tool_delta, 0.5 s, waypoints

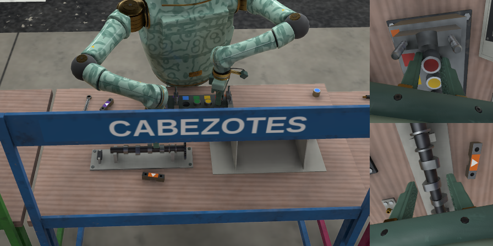R -91 1247 1176, -1 100 1, 4 1 -100, 48. L 150 1261 1408, 0 100 0, -30 1 -95, 29. Base. Camera 1359, 1 70 71, 100 -1 0

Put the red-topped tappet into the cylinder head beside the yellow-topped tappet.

R500500500500500500500 L501500510500500500496
